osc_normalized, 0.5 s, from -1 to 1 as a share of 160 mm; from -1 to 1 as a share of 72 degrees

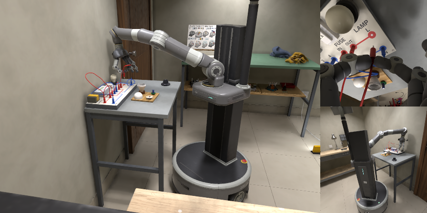R 431 -519 923, -2 21 -98, -100 -7 1, 3, tips 0 -16 159, 30 94 176, 0 11 161, -30 95 176. Base. Camera 1254 1045 1396, -54 -74 -39, -80 59 -1

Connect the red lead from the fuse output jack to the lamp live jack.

[0.020, -0.010, -0.225, 0.002, -0.003, -0.018, 1.00, 0.000, 0.000, 0.000, 0.000, 0.000, 0.000, 0.000, 0.000, 0.000, 0.000, 0.000, 0.000, 0.000, 0.000, 0.000]
